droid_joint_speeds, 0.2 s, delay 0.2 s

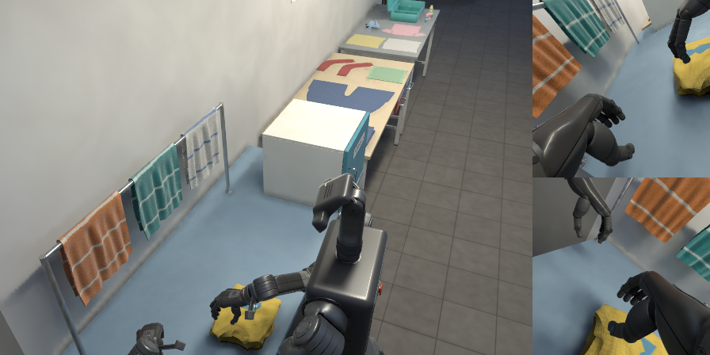R joints 14 11 -52 121 -17 -87 49, 379 0 147, 20 6 -98, 98 6 21, 44, tips 15 18 125, 21 76 126, 4 77 126, -13 77 122, -28 79 109. L joints 42 38 -43 80 87 -55 -44, 534 162 148, 8 -22 -97, -49 84 -23, 44, tips 15 -17 124, 21 -76 125, 4 -77 125, -13 -77 122, -28 -79 109. Torso joints 393. Base. Camera -108 883 1439, 28 -77 -58, -94 -34 -2

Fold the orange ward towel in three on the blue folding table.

[-0.17, 0.08, 0.25, 0.09, -0.02, 0.21, 0.32, 0.57, 0.000, 0.005, 0.000, 0.000, 0.000, 0.000, 0.000, 0.000, 0.000, 0.000, -0.006, 0.000, 0.000, 0.000, 0.000, -0.22, 0.07, 0.15, 0.15, -0.05, 0.33, 0.57, 0.62, 0.000, -0.005, -0.002, 0.000, 0.006, -0.001, 0.000, 0.000, 0.000, 0.000, 0.005, 0.000, 0.000, 0.005, 0.000, 0.000, 0.000, 0.000, 0.00]
